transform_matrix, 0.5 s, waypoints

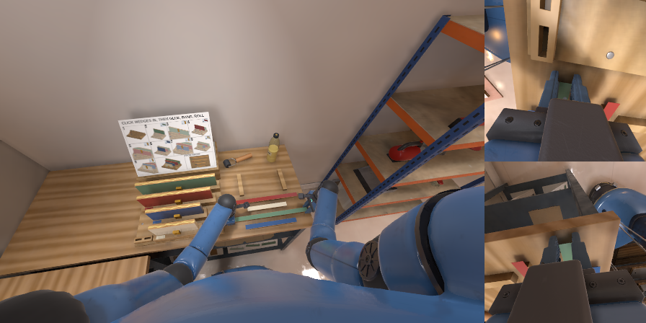R 404 -406 6, 0 14 -99, -100 0 0, 23. L 404 7 4, 0 0 -100, 100 0 0, 23. Base. Camera 102 -11 933, 58 -9 -81, -15 -99 0
right matrix: 0.001 -1.000 -0.004 0.404 -0.990 -0.002 0.142 -0.406 -0.142 0.004 -0.990 0.006; gripper: 0.023
left matrix: -0.001 1.000 -0.005 0.404 1.000 0.001 0.000 0.007 0.000 -0.005 -1.000 0.004; gripper: 0.023
base: 0.000 0.000 0.000

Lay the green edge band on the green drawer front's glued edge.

right matrix: 0.016 -0.995 0.095 0.432 -0.990 -0.002 0.140 -0.384 -0.139 -0.096 -0.986 0.147; gripper: 0.020
left matrix: 0.000 0.995 0.095 0.433 1.000 0.001 -0.002 0.029 -0.002 0.095 -0.995 0.145; gripper: 0.020
